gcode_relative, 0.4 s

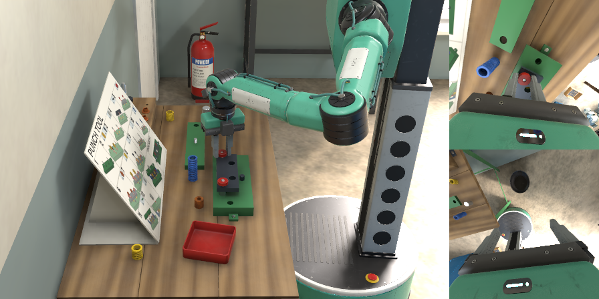R 477 -242 336, 0 0 -100, 0 -100 0, 110. L 447 404 77, 0 0 -100, -92 -40 0, 27. Base. Camera 346 1793 962, 6 -84 -53, -100 -8 2

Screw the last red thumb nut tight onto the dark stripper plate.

T2 G91 G1 X1.2 Y0.0 Z-0.2 A0.0 B0.0 C-48.7 S0.1
